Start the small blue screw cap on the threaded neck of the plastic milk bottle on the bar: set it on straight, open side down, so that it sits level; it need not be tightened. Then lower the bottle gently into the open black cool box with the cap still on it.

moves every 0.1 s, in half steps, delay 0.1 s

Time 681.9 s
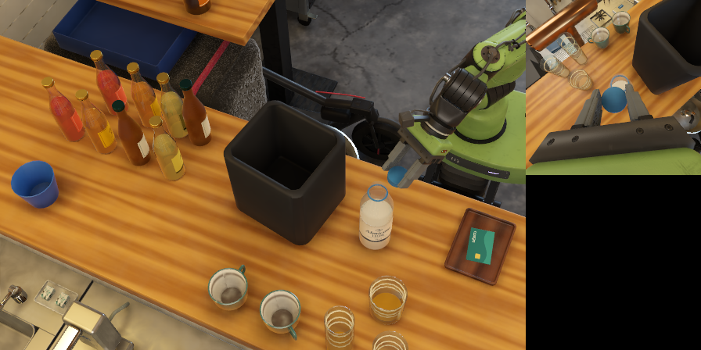C557 R538816446444576466448500585043e616781509

R462508495
R483512500
R497508502
hold
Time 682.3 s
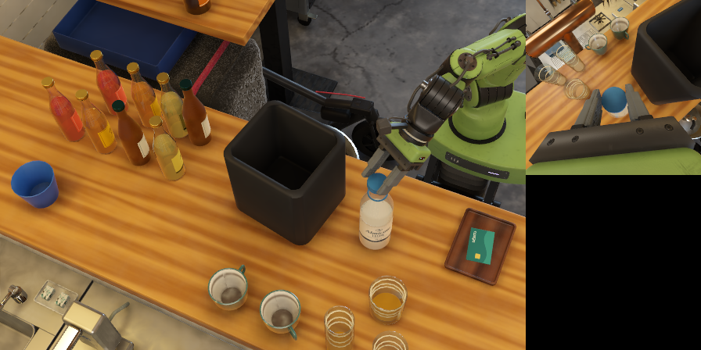C557 R531818445444576466447500585043e612782507

R501498504
hold
hold
R500500503
R502504503
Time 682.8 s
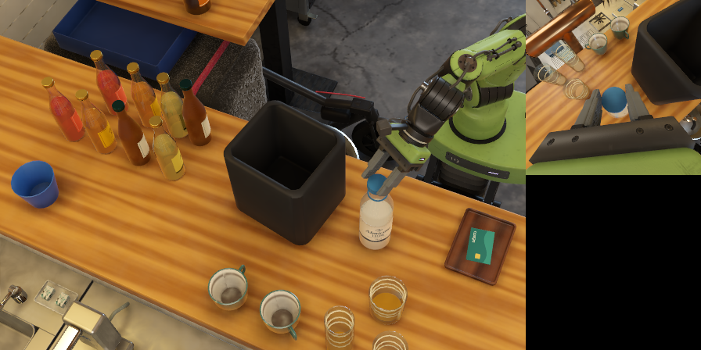C557 R532819445444575466447500585043e613782507

R502508503
R500508503
R500508503
R500510503
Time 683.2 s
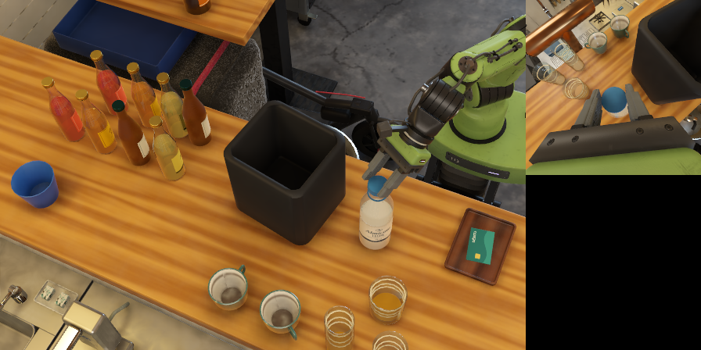C557 R532821445444575466447500585043e613782506

R500512503
R498512504
R499508506500510500500
R497504507500520500500
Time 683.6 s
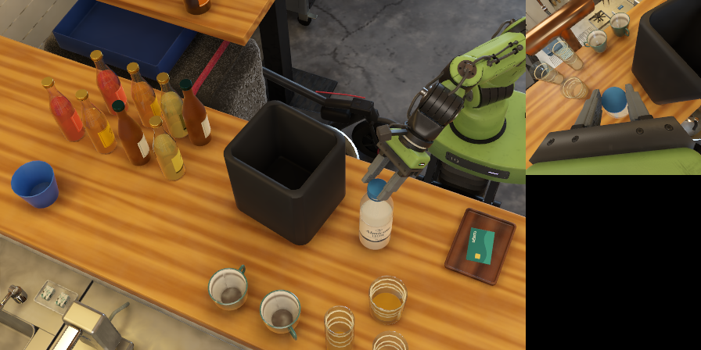C557 R532823445444575465447500585043e614782506

R498504504500530500500
R498504504500534500500
R499502506502536499500
R499502506500536500500
